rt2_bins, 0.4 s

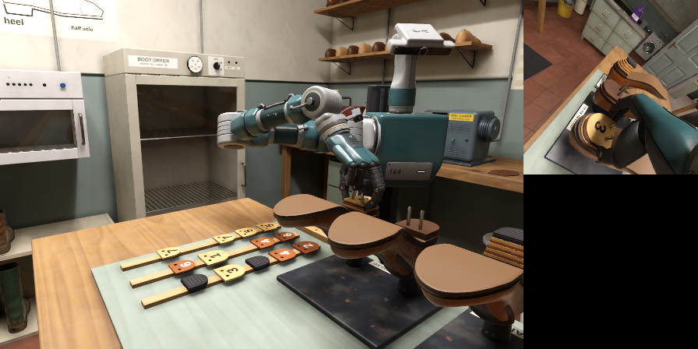R 412 -209 996, 1 1 -100, 80 61 1, 50, tips 15 14 124, 24 79 125, 6 79 125, -10 43 56, -22 41 51. Base. Camera 1098 -396 1208, -97 -3 -23, -3 100 1

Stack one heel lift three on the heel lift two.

0 128 128 127 128 128 128 162 128 124 129 128 130 128 128 131 129 128 128 128 128 128 128 128 128 128
